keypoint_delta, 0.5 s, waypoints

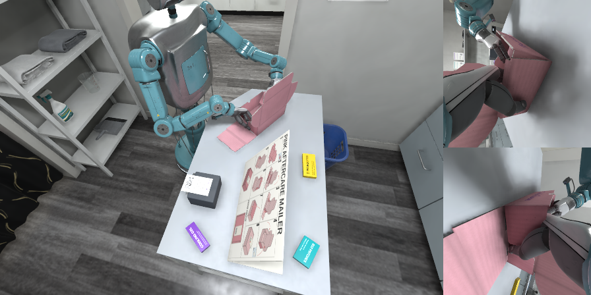R 86 814 719, 52 67 -53, 63 12 77, 0, tips 15 37 124, 20 50 125, 3 47 123. L 241 800 854, 39 81 -44, 74 1 67, 40, tips 15 -32 123, 23 -90 126, 4 -85 125. Base. Camera 833, -6 81 59, 100 8 0

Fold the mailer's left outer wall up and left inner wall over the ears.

R493513499505498500510498508t506535482i498475486m502492495 L504496501490500489512500509t504473488i498528497m501517497 B500500500
